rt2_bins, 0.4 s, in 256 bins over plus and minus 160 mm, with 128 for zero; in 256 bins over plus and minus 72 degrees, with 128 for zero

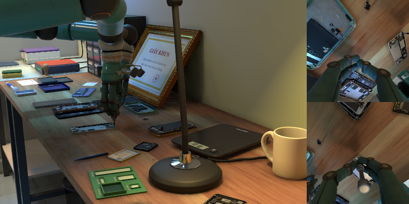R 503 -112 61, 1 0 -100, -70 -71 0, 3, tips 0 -9 145, 12 9 146, -12 13 145. L 563 42 38, -28 -12 -95, -70 -65 29, 0, tips 0 6 145, 12 -4 146, -12 -3 146. Base. Camera 71 -1256 391, 43 87 -25, 90 -45 -2

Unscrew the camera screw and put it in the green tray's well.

0 128 128 131 128 128 128 255 128 128 128 128 128 128 128 128 128 128 128 128 128 128 128 255 128 128 128 128 128 128 128 128 128 128 128 128
